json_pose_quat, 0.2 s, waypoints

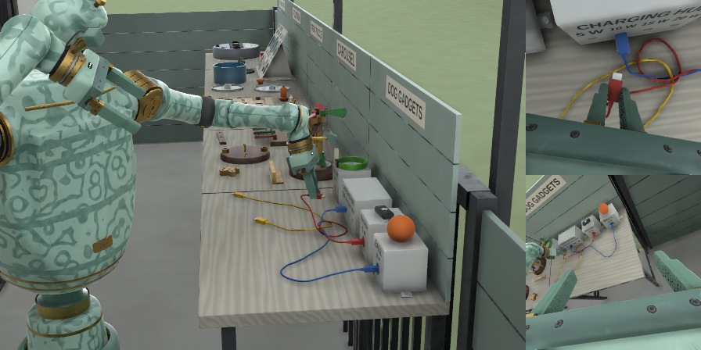R 384 -116 441, 51 60 -61, 55 -78 -31, 110. L 389 554 77, 27 7 -96, 24 -97 -1, 17. Camera 1237 -1051 712, -51 81 -31, 85 53 -2
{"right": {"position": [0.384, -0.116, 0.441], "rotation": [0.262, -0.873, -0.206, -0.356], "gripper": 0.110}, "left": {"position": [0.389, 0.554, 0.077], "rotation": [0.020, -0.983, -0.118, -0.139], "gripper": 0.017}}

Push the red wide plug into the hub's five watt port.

{"left": {"position": [0.395, 0.571, 0.070], "rotation": [0.034, -0.969, -0.201, -0.136], "gripper": 0.000}}
